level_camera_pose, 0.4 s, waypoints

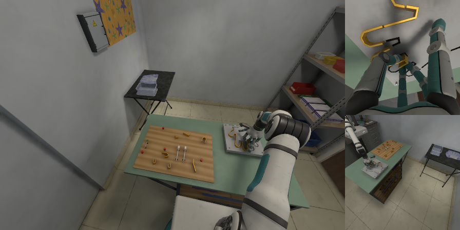R 582 814 554, 0 100 0, 100 0 0, 13, tips 0 -16 146, 95 -31 143, 7 11 146, -8 11 146, -89 -29 145. Base. Head 11 44. Camera 1714, 0 70 72, 100 0 0
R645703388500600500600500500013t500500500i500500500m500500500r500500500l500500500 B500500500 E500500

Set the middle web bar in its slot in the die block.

R646706388500600500600500500000t500523485i505499497m500484492r500481490
